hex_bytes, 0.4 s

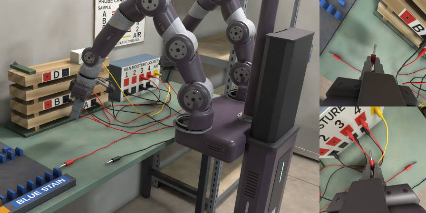R 67 531 1699, -16 93 34, 89 -1 46, 12. L -255 538 1246, -28 96 4, 16 0 99, 12. Base. Camera 651, 3 37 93, 100 -7 0

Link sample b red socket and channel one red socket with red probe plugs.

82A4738099548084BEFF49BC8F183F6DE8A7B4CFEF800800800
